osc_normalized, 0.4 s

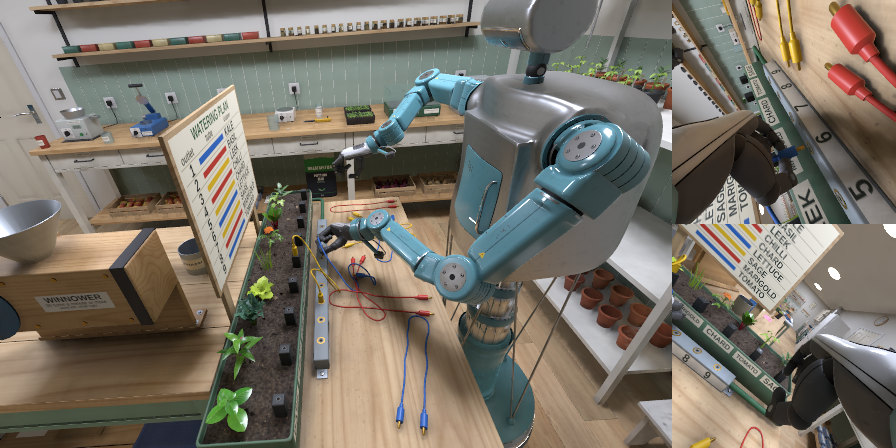R 445 -331 175, 36 0 -93, 93 0 36, 12, tips 17 28 106, 18 66 108, 6 44 74. L 550 -59 71, 86 26 -45, -28 96 1, 0, tips 17 -36 105, 19 -57 107, 6 -45 63. Base. Camera 479 717 652, 1 -84 -54, -100 4 -7

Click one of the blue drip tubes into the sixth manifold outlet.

[0.000, 0.000, 0.000, 0.000, 0.000, 0.000, 0.74, 0.000, 0.000, 0.000, 0.000, 0.000, 0.000, 0.000, 0.000, 0.000, 0.001, -0.016, -0.033, -0.067, 0.000, 0.002, 1.00, -0.007, 0.072, 0.054, -0.016, -0.059, 0.057, 0.000, -0.003, -0.010, 0.000, 0.000, 0.000]
